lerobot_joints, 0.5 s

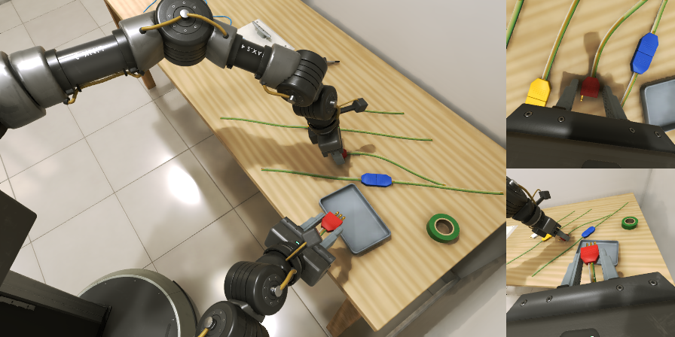R joints 56 -15 -53 57 -29 -31 -136, 655 262 139, 50 73 -47, 82 -57 0, 31. L joints 88 44 -117 57 -47 4 -60, 675 518 17, 34 6 -94, 18 -98 0, 45. Torso joints 713. Camera 615 -1 782, -16 49 -85, 98 18 -9
{"right_j1.pos": 56.3, "right_j2.pos": -14.7, "right_j3.pos": -52.5, "right_j4.pos": 57.1, "right_j5.pos": -28.7, "right_j6.pos": -30.6, "right_j7.pos": -136.2, "right_grip.pos": 28, "left_j1.pos": 88.0, "left_j2.pos": 44.2, "left_j3.pos": -116.9, "left_j4.pos": 57.4, "left_j5.pos": -47.0, "left_j6.pos": 3.8, "left_j7.pos": -60.3, "left_grip.pos": 41, "t1.pos": 712.6}

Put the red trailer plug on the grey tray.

{"right_j1.pos": 56.3, "right_j2.pos": -14.6, "right_j3.pos": -52.5, "right_j4.pos": 57.2, "right_j5.pos": -28.7, "right_j6.pos": -30.7, "right_j7.pos": -136.2, "right_grip.pos": 0, "left_j1.pos": 89.5, "left_j2.pos": 43.9, "left_j3.pos": -116.3, "left_j4.pos": 58.0, "left_j5.pos": -49.8, "left_j6.pos": 3.4, "left_j7.pos": -58.0, "left_grip.pos": 47, "t1.pos": 712.7}
